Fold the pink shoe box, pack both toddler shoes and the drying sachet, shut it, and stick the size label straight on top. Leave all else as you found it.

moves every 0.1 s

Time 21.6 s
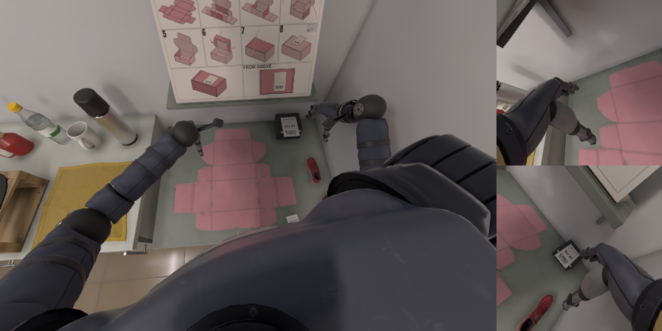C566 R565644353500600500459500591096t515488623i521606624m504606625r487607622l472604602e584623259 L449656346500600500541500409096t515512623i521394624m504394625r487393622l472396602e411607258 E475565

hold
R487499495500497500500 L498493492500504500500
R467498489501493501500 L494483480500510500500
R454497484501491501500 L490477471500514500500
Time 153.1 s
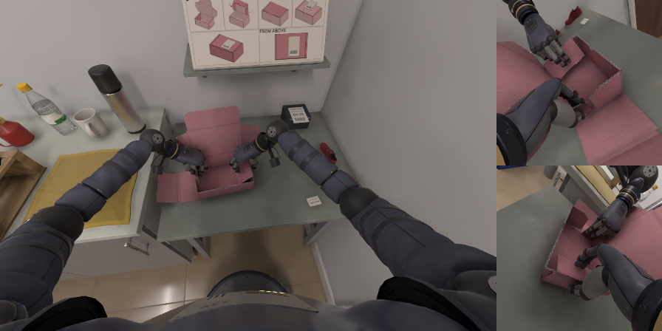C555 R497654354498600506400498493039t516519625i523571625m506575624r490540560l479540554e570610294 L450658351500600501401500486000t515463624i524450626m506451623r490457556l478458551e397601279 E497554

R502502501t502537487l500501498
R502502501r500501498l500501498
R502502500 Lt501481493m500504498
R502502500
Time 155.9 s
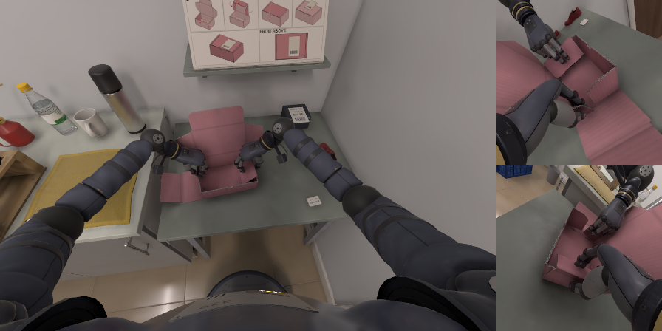C555 R502654354497600501400497491035t516523624i524571625m507576625r490543556l478542551e571608295 L451658351500600501401500486000t513463624i524451625m507449624r490457556l478458551e397601279 E497554

R504502501
R504502501
R504502501
R504502501499500498500
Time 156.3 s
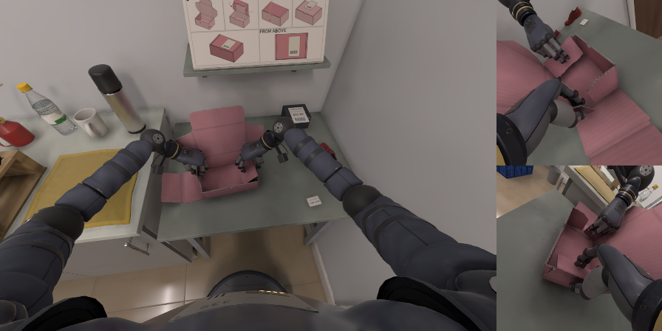C555 R502654355498600501400498491035t516523624i524571625m507576625r490543556l478542551e572608295 L451658351500600501401500486000t513463624i525451625m507449624r490457556l478458551e397601279 E497554

R504502501
R504502501
hold
hold
hold
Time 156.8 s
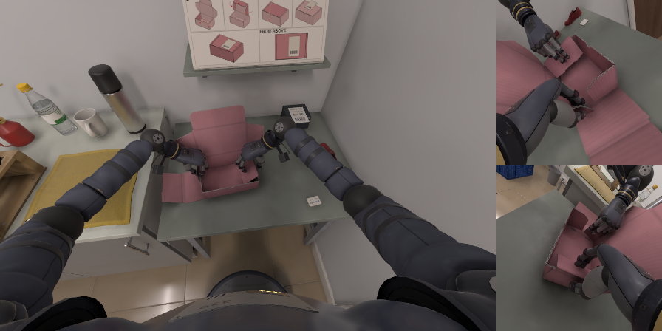C555 R503654355497600500400497491035t516524624i524571625m507576625r490543556l478542551e572608295 L451658351500600501401500486000t513463624i524451625m507449624r490457556l478458551e397601279 E497554

R504506499499500502500
R505509499498500507500
R506510499498500508500 Lt503482493i497507498m498508496
R505510499498500509500t502529490i499486497m498481494
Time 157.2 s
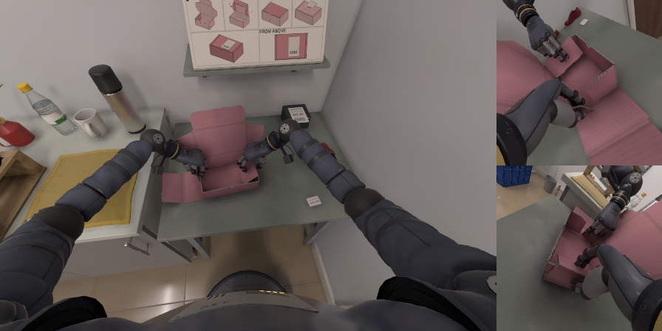C554 R504654355487599499401487490032t515526623i523572625m507576625r490543556l478542551e573610294 L451658352500600501401500486000t513462624i524451625m506448624r490457556l478458551e397601279 E497554

R505510499498500510500
R504510500498500510500t503525491i499485496
R503511500498500510500
R503510500498500509500
